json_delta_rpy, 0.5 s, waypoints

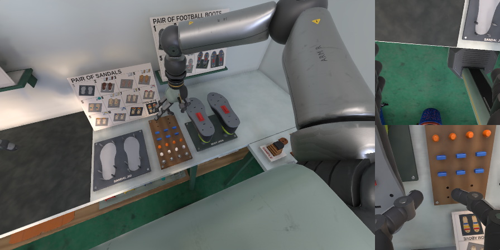R 548 -138 183, 0 3 -100, 1 100 3, 33, tips 0 -27 145, 23 102 129, 0 24 146, -23 102 129. L 453 425 333, 0 0 -100, 0 -100 0, 126, tips 0 76 145, 23 -74 147, 0 -74 147, -23 -74 147. Base. Head -21 53. Camera 123 -25 660, 56 -22 -80, -36 -93 0

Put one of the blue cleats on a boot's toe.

{"right": {"position": {"x": 35.5, "y": 102.8, "z": -45.9}, "rotation": {"roll": 0.1, "pitch": -0.2, "yaw": 0.0}, "grip": 0.25, "thumb": {"thumb_x": 0.0, "thumb_y": 0.9, "thumb_z": -0.4}, "index": {"index_x": 0.0, "index_y": 0.1, "index_z": -0.1}, "middle": {"middle_x": 0.0, "middle_y": 0.1, "middle_z": -0.1}, "ring": {"ring_x": 0.0, "ring_y": 0.1, "ring_z": -0.1}}, "left": {"position": {"x": 0.5, "y": 0.5, "z": -0.6}, "rotation": {"roll": 0.0, "pitch": 0.1, "yaw": 0.0}}, "base": {"forward": 0.0, "left": -0.1, "turn_left": 0.0}}
